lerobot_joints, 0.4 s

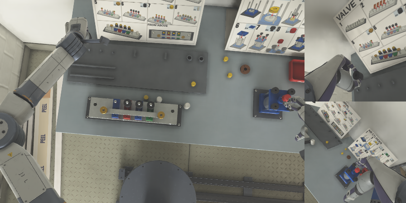R joints 87 95 -89 126 79 -53 17, 439 -373 233, 0 0 -100, 95 30 0, 96, tips 15 -12 123, 21 106 124, 4 106 125, -13 107 122, -28 104 102. L joints 81 47 -101 72 53 -43 58, 714 361 109, 8 2 -100, -97 -21 -8, 13, tips 15 -26 124, 15 -64 125, 6 -45 63, -10 -41 57, -22 -42 51. Torso joints 735. Camera 325 86 1078, 16 0 -99, 9 -100 1
{"right_j1.pos": 87.0, "right_j2.pos": 95.2, "right_j3.pos": -88.6, "right_j4.pos": 126.0, "right_j5.pos": 79.3, "right_j6.pos": -52.8, "right_j7.pos": 16.6, "right_grip.pos": 100, "right_thumb_x.pos": 15.0, "right_thumb_y.pos": -12.1, "right_thumb_z.pos": 123.1, "right_index_x.pos": 21.1, "right_index_y.pos": 105.7, "right_index_z.pos": 124.2, "right_middle_x.pos": 4.0, "right_middle_y.pos": 106.4, "right_middle_z.pos": 125.3, "right_ring_x.pos": -12.5, "right_ring_y.pos": 106.8, "right_ring_z.pos": 121.6, "right_little_x.pos": -28.1, "right_little_y.pos": 104.4, "right_little_z.pos": 102.2, "left_j1.pos": 81.2, "left_j2.pos": 47.5, "left_j3.pos": -100.6, "left_j4.pos": 72.2, "left_j5.pos": 53.1, "left_j6.pos": -43.1, "left_j7.pos": 58.3, "left_grip.pos": 14, "left_thumb_x.pos": 15.2, "left_thumb_y.pos": -26.2, "left_thumb_z.pos": 124.3, "left_index_x.pos": 15.2, "left_index_y.pos": -64.3, "left_index_z.pos": 125.4, "left_middle_x.pos": 6.1, "left_middle_y.pos": -45.0, "left_middle_z.pos": 63.0, "left_ring_x.pos": -10.1, "left_ring_y.pos": -41.0, "left_ring_z.pos": 56.7, "left_little_x.pos": -21.8, "left_little_y.pos": -41.6, "left_little_z.pos": 51.2, "t1.pos": 735.1}

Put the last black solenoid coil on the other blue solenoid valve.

{"right_j1.pos": 86.7, "right_j2.pos": 95.2, "right_j3.pos": -88.9, "right_j4.pos": 126.0, "right_j5.pos": 78.8, "right_j6.pos": -52.3, "right_j7.pos": 16.8, "right_grip.pos": 100, "right_thumb_x.pos": 14.9, "right_thumb_y.pos": -12.0, "right_thumb_z.pos": 123.1, "right_index_x.pos": 21.1, "right_index_y.pos": 105.6, "right_index_z.pos": 124.3, "right_middle_x.pos": 3.9, "right_middle_y.pos": 106.3, "right_middle_z.pos": 125.3, "right_ring_x.pos": -12.6, "right_ring_y.pos": 106.7, "right_ring_z.pos": 121.6, "right_little_x.pos": -28.1, "right_little_y.pos": 104.3, "right_little_z.pos": 102.2, "left_j1.pos": 82.9, "left_j2.pos": 58.5, "left_j3.pos": -100.5, "left_j4.pos": 101.2, "left_j5.pos": 44.0, "left_j6.pos": -53.5, "left_j7.pos": 69.2, "left_grip.pos": 0, "left_thumb_x.pos": 16.0, "left_thumb_y.pos": -39.6, "left_thumb_z.pos": 121.3, "left_index_x.pos": 17.1, "left_index_y.pos": -51.5, "left_index_z.pos": 121.9, "left_middle_x.pos": 6.1, "left_middle_y.pos": -45.1, "left_middle_z.pos": 62.9, "left_ring_x.pos": -10.0, "left_ring_y.pos": -43.2, "left_ring_z.pos": 55.5, "left_little_x.pos": -21.5, "left_little_y.pos": -41.8, "left_little_z.pos": 50.8, "t1.pos": 738.4}
